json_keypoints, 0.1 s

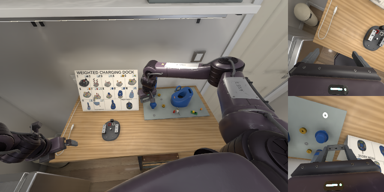R 559 -232 100, 20 -1 -98, 2 100 0, 56. L 413 269 135, 24 0 -97, 0 -100 0, 110. Base. Camera 129 -31 673, 61 -27 -75, -40 -92 0
{"right": {"points": [535.1, -230.9, 217.1, 558.2, -269.6, 99.6, 560.0, -193.9, 99.5]}, "left": {"points": [383.3, 269.1, 251.7, 412.6, 203.9, 135.4, 412.7, 333.9, 135.3]}, "base": [0.0, 0.0, 0.000]}

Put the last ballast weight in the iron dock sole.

{"right": {"points": [524.2, -207.8, 217.4, 552.4, -237.4, 99.9, 543.6, -172.2, 99.8]}, "left": {"points": [383.1, 269.2, 251.6, 412.3, 204.0, 135.3, 412.4, 334.0, 135.2]}, "base": [0.0, -0.1, 0.000]}
